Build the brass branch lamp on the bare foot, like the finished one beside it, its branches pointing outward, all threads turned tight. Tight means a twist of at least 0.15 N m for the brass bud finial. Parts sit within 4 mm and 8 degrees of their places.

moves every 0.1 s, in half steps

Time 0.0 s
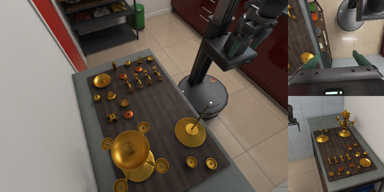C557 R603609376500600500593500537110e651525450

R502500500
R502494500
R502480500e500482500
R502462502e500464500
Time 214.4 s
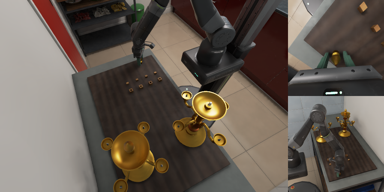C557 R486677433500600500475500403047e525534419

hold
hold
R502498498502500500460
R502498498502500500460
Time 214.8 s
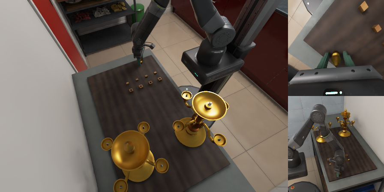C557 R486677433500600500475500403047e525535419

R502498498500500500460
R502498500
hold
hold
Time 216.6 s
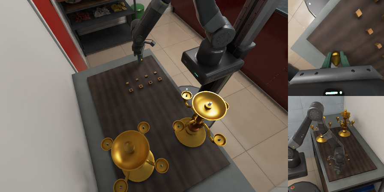C557 R488670431500600500480500402027e531530418

R534442440500462500500
R541440424500454500500
R548438417500448500500
R549436413500444500500
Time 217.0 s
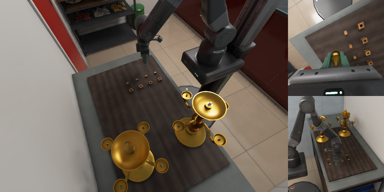C557 R496657415500600501514501401027e547521411

R549436411498442500500
R549438409498444498500
R547438409500444498500
R547436409500442500500
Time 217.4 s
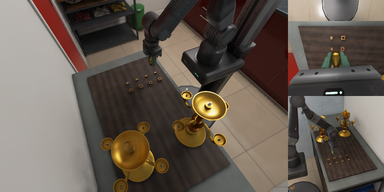C557 R506643395500600501554501416027e565514407

R547436411498442500500
R547436411498444500500
R547438409498444498500
R547438409500444498500
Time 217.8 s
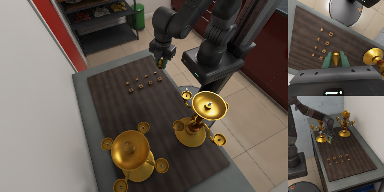C557 R517629375500600500585500447027e579511409

R547438409500442500500
R547438409498442500500
R547442409498444498500
R548444405498444498500
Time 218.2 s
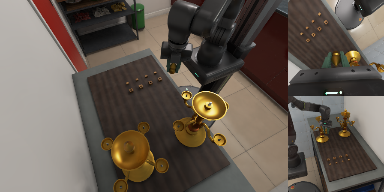C557 R527616356500600501599500488027e586510409

R548448403498442500500
R550452403500442500500
R552456402500442500500
R550460399498444498500
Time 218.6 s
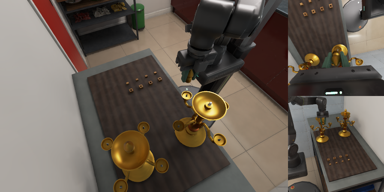C557 R539606334499600501595501532027e587511404

R550464403498446498500
R547468409500448500500
R542474422500456500500
R532480437498464500500
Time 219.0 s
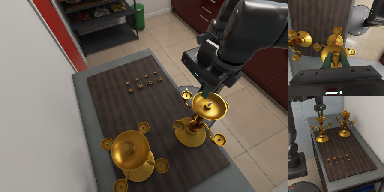C557 R549599314499600501576500565027e587513394

R521486458498476500500
R515490476498486500500
R507494489498492498500
R502496498
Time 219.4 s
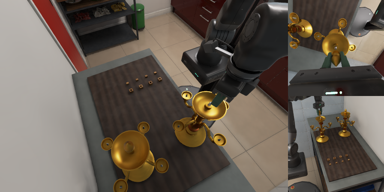C557 R553597307500600500566500575027e588514389

R500498504500500500500
R500498504
R500498504
R491504509
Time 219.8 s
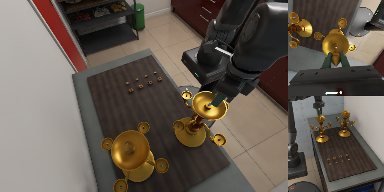C557 R553597307500600500566500575027e588514389

R486512514
R488516513
R495518507
R500516504
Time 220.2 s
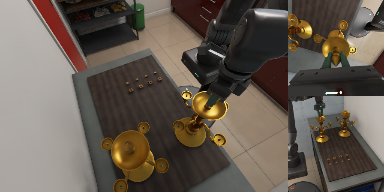C557 R550601309500600500566500575027e587514389

R500512502
R500506502
hold
hold
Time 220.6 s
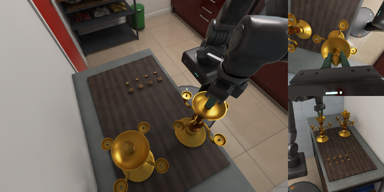C557 R550603309500600500566500575027e587514389

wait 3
R499496506
hold
R499496506
hold
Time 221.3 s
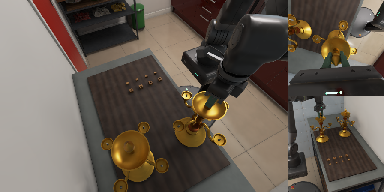C557 R550603309500600500566500575027e587514389

hold
R500506504
R500512504500508500500
R500510504500544500500
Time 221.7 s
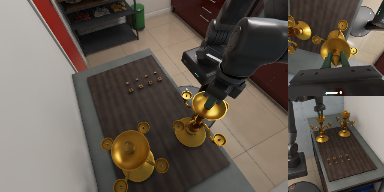C557 R550604309500600500572500570027e587514389

R500502504500584500500
R500498502500602500500
R497498506500606500500
R497498506500608500500
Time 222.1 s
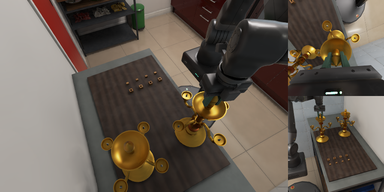C557 R550605309500600500600500501027e587514389

R498498504500608500500
R498498504500606500500
R498498504500606500500
R497498506500608500500
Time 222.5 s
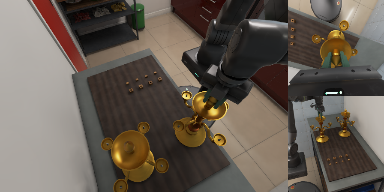C557 R551605309500600500569500428027e587514389

R497498506500608500500
R497498506500606500500
R495498505500606500500
R495498505500606500500
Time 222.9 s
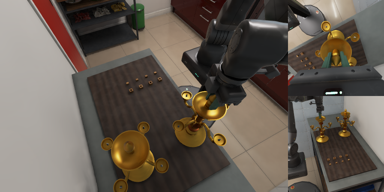C557 R551605309500600500496500400027e587515389

R495498505500606500500
R497498506500608500500
R497498506500608500500
R495498505500606500500
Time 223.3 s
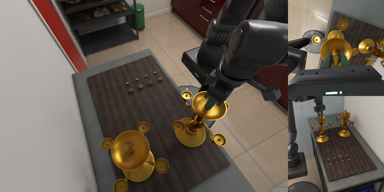C557 R551605309500600500425500434027e587515389

R497498508500606500500
R497498508500608500500
R497498508500600500511
R497498508500562500500
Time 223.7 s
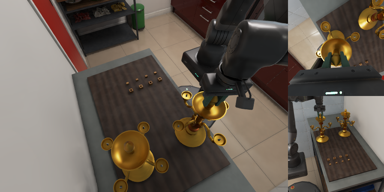C557 R550605309500600500400500502027e587515389

R497498508500522500500
hold
R500500502500492500500
R502500498500454500500
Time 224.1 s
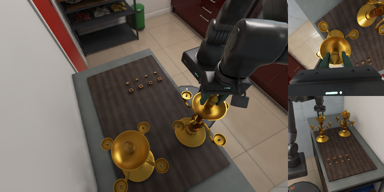C557 R550605310500600500400500500038e587515389

R502500500500416500500
R500498504500398500500
R500498504500394500500
R500498502500394500500
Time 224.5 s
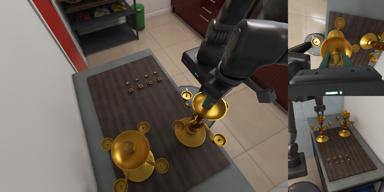C557 R550605309500600500428500430038e587515388

R500500502500394500500
R500500504500394500500
R500498504500394500500
R500498502498394500500
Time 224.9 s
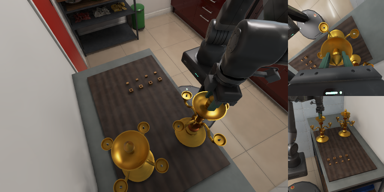C557 R550605309500600500501500400038e587515388

R502498502500394500500
R502498504500394500500
R500498502500394500500
R498498504500394500500
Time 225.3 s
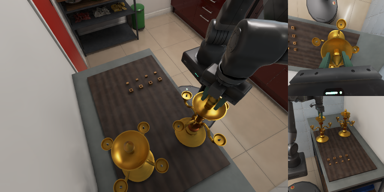C557 R550605309500600500573500432038e587515389

R500500502500394500500
R502500502500396500500
R502498502500396500500
R500498504500394500500
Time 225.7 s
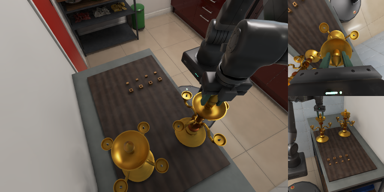C557 R550605309500600500600500505038e587515389

R500498504500394500500
R500498504500394500500
R500498502500394500500
R500500502500394500500
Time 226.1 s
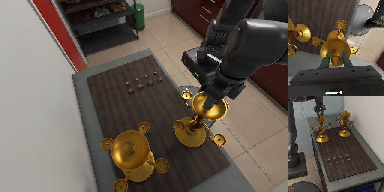C557 R550605309500600500565500576038e587515389

R500500502500394500500
R500498502498394500500
R500498502498394500500
R500498504500394502500
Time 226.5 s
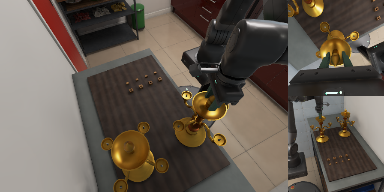C557 R550605309500600500490500599038e587515389

R500500504500394502500
R502500502500394500500
R500498502500402500462
R500498502500440500500
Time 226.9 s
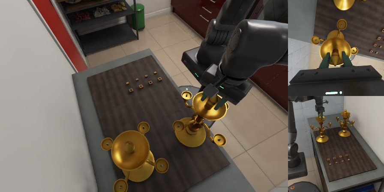C557 R550605309500600500425500567038e587515388

R500498504500480500500
hold
hold
hold
hold
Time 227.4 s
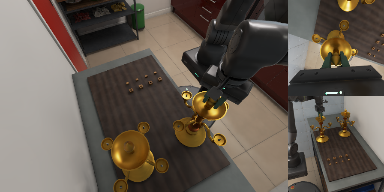C557 R550605309500600500423500564027e587515389

R497498506500546500500
R497498506500590500500
R497498506500606500500
R497498506500608500500
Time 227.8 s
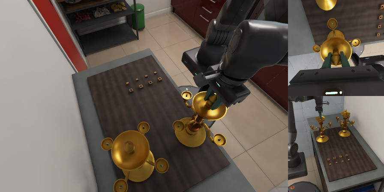C557 R550605309500600500475500597027e587515388

R497498506500608500500
R497498506500608500500
R497498506500608500500
R497500506500610500500
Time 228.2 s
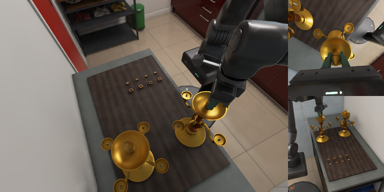C557 R551605309500600500552500585027e587515388

R497500506500610500500
R497500508500608500500
R497500508500608500500
R497500508500608500500
